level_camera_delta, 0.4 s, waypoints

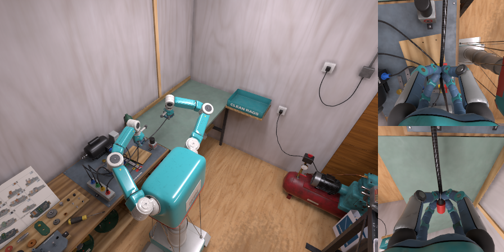R -130 1105 1388, -11 95 29, -18 -31 93, 14, tips 0 -10 122, 9 0 121, 0 18 124, -17 0 124. L -311 1158 1131, 12 98 15, 98 -14 15, 7, tips 0 9 121, 7 0 121, 0 -11 122, -11 0 122. Base. Camera 2226, 2 65 76, 100 -4 0

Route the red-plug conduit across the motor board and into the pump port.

R500500500500500500486t500521486i472500477m500463474r537500473 L500500500500500500515t500508501i511500503m500493501r493500501 B500500500
